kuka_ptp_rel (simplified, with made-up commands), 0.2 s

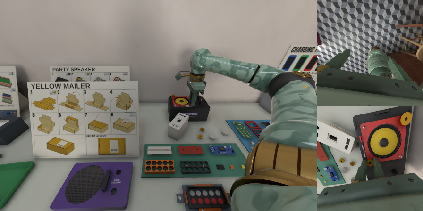R joints -12 95 32 95 134 -118 -3, 439 -543 935, 1 0 -100, 77 -63 1, 20. L joints 64 137 -55 135 140 -87 64, 239 479 958, 1 0 -100, 57 -82 1, 110. Torso joints 208. Base. Head -44 34. Camera 190 -62 1259, 60 -57 -56, -69 -72 0

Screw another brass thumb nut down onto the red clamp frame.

R: PTP_REL {A1 2.59, A2 0.63, A3 -3.28, A4 -0.40, A5 0.47, A6 0.85, A7 24.88}
R: GRIP(13.9)
